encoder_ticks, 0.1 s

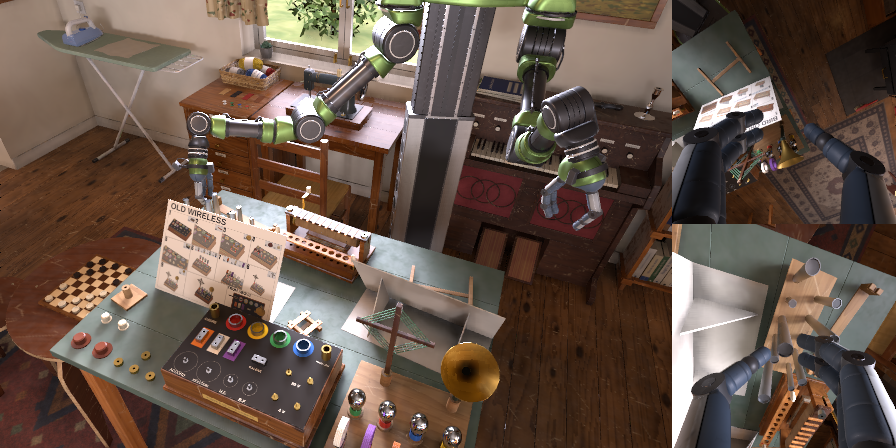R joints 74 41 59 35 -89 108, 286 -818 236, -4 0 -100, -100 -1 4, 29, tips 0 -23 145, 12 22 147, -12 22 147. L joints -14 57 79 -34 -106 -148, 693 123 531, 1 5 -100, 80 60 4, 44, tips 0 31 145, 12 -31 147, -12 -30 147. Torso joints 729. Base. Camera 1479 -376 1133, -77 0 -64, -3 100 3
2894,2514,2722,2447,1033,3278,29,0,-23,145,12,22,147,-12,22,147,1885,2693,2950,1663,848,361,44,0,31,145,12,-31,147,-12,-30,147,729,0,0,2048

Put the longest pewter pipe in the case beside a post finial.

2892,2502,2712,2447,1051,3267,28,0,-23,145,12,23,147,-12,23,147,1885,2693,2950,1663,848,361,44,0,31,145,12,-30,146,-12,-30,147,729,0,0,2048
